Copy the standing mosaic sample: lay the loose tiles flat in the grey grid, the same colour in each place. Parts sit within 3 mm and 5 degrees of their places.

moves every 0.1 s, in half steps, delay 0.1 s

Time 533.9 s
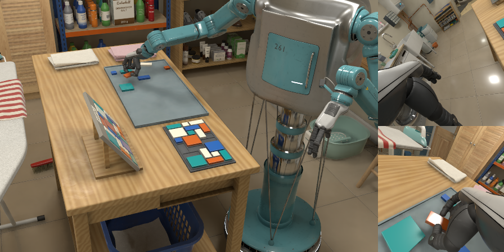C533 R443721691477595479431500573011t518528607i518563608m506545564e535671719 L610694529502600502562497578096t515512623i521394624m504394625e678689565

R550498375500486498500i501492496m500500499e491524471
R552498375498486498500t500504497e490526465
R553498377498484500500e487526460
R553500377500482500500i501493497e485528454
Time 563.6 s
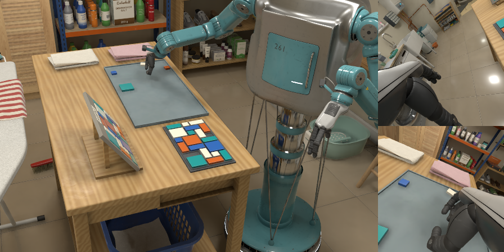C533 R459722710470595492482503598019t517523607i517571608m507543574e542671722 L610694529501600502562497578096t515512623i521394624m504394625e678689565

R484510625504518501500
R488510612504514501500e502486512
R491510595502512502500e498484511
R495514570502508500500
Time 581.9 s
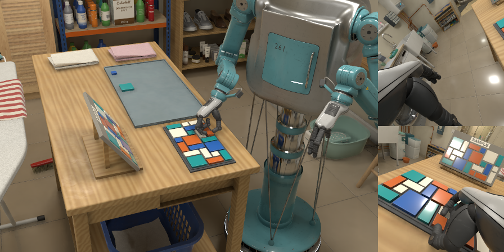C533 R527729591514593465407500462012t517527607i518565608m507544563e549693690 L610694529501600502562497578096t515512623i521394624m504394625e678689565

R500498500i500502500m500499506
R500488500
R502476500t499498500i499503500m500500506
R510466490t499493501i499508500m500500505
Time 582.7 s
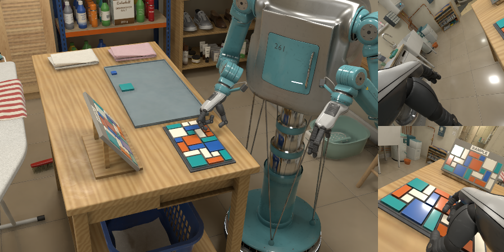C533 R532720587514593466408500461031t516516610i515579611m506543573e550695684 L610694529502600502562497578096t515512623i521394624m504394625e678689565

R575428423504494501500e470502379
R579432420504492501500e484494371
R579436420504492501500e519488372
R574446427504492501500e532482388
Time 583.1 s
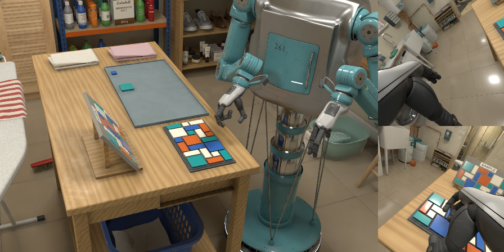C533 R547705571515594469410500457036t515512612i515582613m506543574e548696659 L609694529502600502562497578096t515512623i521394624m504394625e678689565

R565458435502494502500e509474405
R548478451502496502500e489474429
R532492466502496500500e483478454
R517500483e490488479
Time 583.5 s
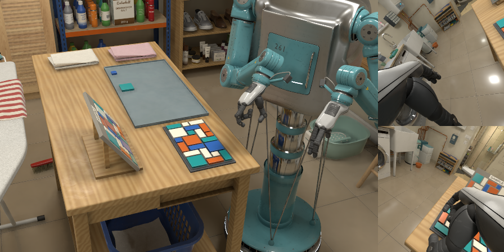C533 R561696558514595472412499453036t515512612i515582613m506543574e551692639 L610694529502600502562497578096t515512623i521394624m504394625e678689565

hold
hold
hold
R490498502t501505495i501496495e488498500
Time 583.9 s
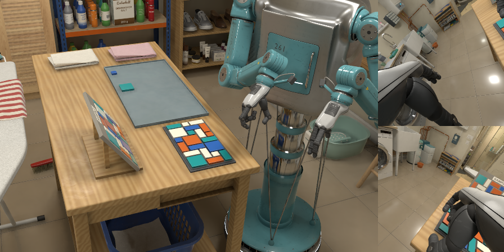C533 R563696556515595473412500452036t515512612i515582613m506543574e550690636 L610694529502600502562497578096t515512623i521394624m504394625e678689565

R480498502500502500500e476494500
R464506505502504498500t501504496i501496496e463494507
R454518504501504496500t501504498i501496499e462498517
R444528504501504496500t501505499
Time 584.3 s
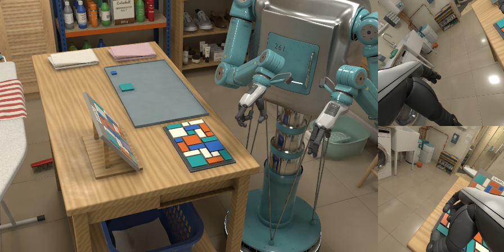C533 R559696556515595473412501453029t516517607i516577608m506543574e545689636 L610693529501600502562497578096t515512623i521394624m504394625e678689565

R442534507501506496500i501495500
R442536507501506496500t500503500i500495500
R444538506502506498500t500502500i500495500
R444540506502504498500t500502500i500495500
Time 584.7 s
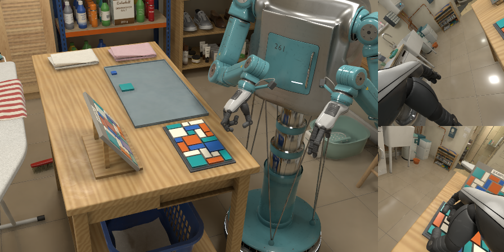C533 R547703557517595473410504456021t517521606i517572608m506543574e539690643 L610694529501600502562497578096t515512623i521394624m504394625e678689565

R444542506502504498500i500495500
R446542506501506496500t501503500i501495500
R448544505501506496500t501504500i501495500
R450544503501504496500t501504500i501495500
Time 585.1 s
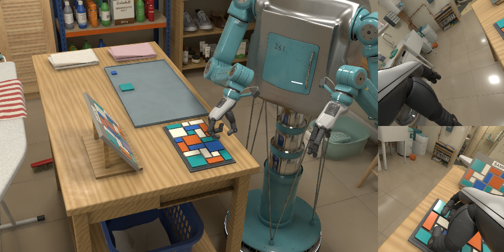C533 R535712559519595474409507460015t517524607i517565608m506543574e535691649 L610694529501600502562497578096t515512623i521394624m504394625e678689565

R450544503502504498500t500504500i500495500
R458542504502504498500t500504500i500495500
R466538504502504498500t500504500i500495500
R476532504t500504500i501495500
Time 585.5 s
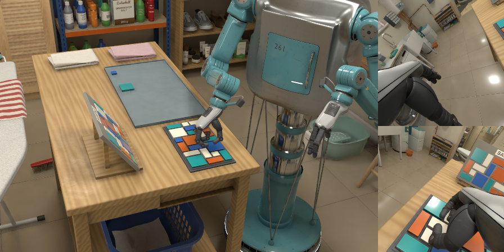C533 R525721559520595475408510462007t517529607i518559608m507543574e533690652 L609694529501600502562497578096t515512623i521394624m504394625e678689565

R486526503500502500500t500504500i501495500
R494520501t500504500i501495500
R500514500t500504499
R502508500t500504499i500498499
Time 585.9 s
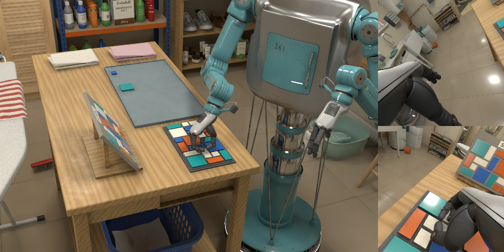C533 R522727560521595475407511464000t517534607i519553608m507543574e533691654 L610694529502600502562497578096t515512623i521394624m504394625e678689565

Rt500504500
Rt500503500
R500500500t500504500
Rt500505500
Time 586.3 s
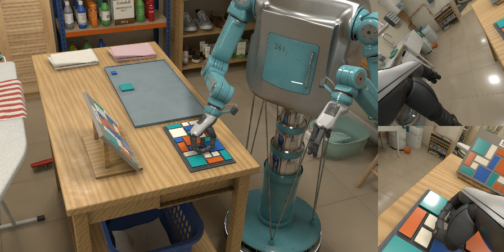C533 R522728560521595475407511464000t517538607i519552608m507543574e533691654 L610694529502600502562497578096t515512623i521394624m504394625e678689565

R500502500t500501499i500498499
R502504500t501501499i501497499m500500498
R502504502t501501498m500500497
R502504502m500500497
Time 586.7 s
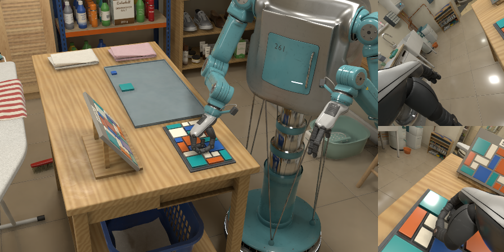C533 R522728560521595475407511464000t517540607i519552608m507543573e533691654 L610694529502600502562497578096t515512623i521394624m504394625e678689565

Rt500502499m500500497
R502504500m500500497
Ri500498499
hold
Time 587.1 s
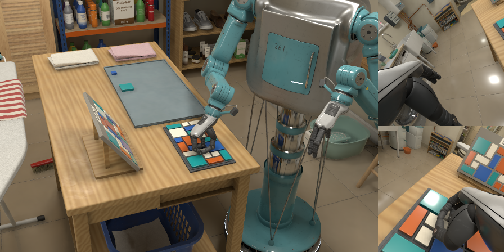C533 R523729560521595475407511464000t518540606i520551608m507544569e533691654 L610694529502600502562497578096t515512623i521394624m504394625e678689565

R500502500
hold
R500504500
hold
R502504502t500501499
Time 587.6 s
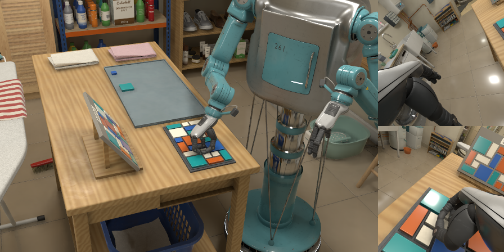C533 R523730560520595475407510464000t517539606i520551607m507543568e534691654 L610694529501600502562497578096t515512623i521394624m504394625e678689565

Rt500504498i500496498
R502506502t501507497i501494497m500501498
Rm500500497
R502506502m500500497
R500500500t501506497i500495497m500500497
Rm500501498
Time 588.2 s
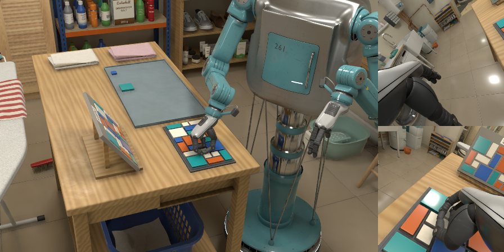C533 R523730560520595475407510464000t518540606i521550607m507544566e534691654 L610694529501600502562497578096t515512623i521394624m504394625e678689565

Rm500501498
hold
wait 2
R498486500t501504498i500496498m500501499
R498470498t500501499i499500499
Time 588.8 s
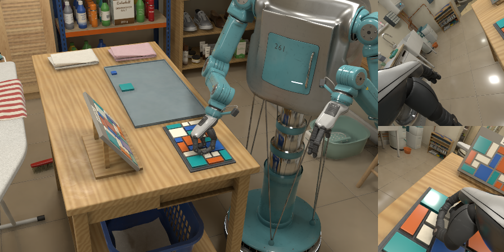C533 R523730560521595475407511464000t517540606i521550607m507545563e534691654 L610694529502600502562497578096t515512623i521394624m504394625e678689565

R497458492498504500500t499494503i498506502m500499502
R497452482500510502500t498482505i497520505m500498507
R496438466501518504500t497474505i497525505m500499507e486478444
R499426449499526506500t498478503i496525503m500499508e488468423
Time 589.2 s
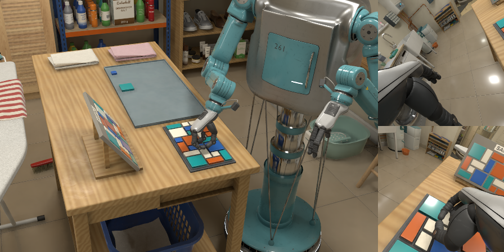C533 R522722558519595474406510467003t517533609i519558610m507544565e533690651 L610694529502600502562497578096t515512623i521394624m504394625e678689565

R507416440499534508500i498514501m500500506e511466402
R521412437499538508500e535462390
R532422443499538508500t500499500e538456397
R540440452499534508500t501500500e527450414
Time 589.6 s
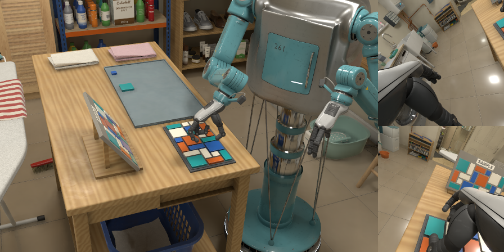C533 R523705547508595470401505489036t515512612i516582613m507544573e535683632 L610694529502600502562497578096t515512623i521394624m504394625e678689565

R537464467499526506500e515456438
R529484478499518504500e507468460
R514498489
R506502497500502500500
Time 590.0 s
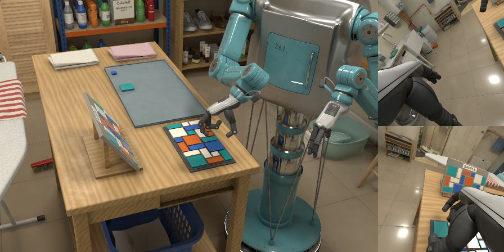C533 R530696539497595469400500510036t516512612i516582613m507544574e539675618 L610694529502600502562497578096t515512623i521394624m504394625e678689565

hold
R500500500
hold
hold
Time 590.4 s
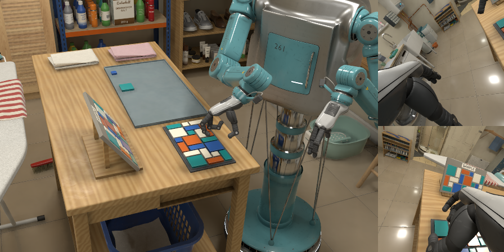C533 R531696538497595469401500511036t516512612i516582613m507544574e539674617 L610694529502600502562497578096t515512623i521394624m504394625e678689565

hold
hold
hold
hold
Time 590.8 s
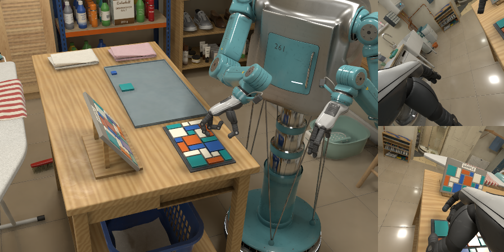C533 R531696538497595469401500510036t516512612i516582613m507544574e539674617 L610694529501600502562497578096t515512623i521394624m504394625e678689565

done
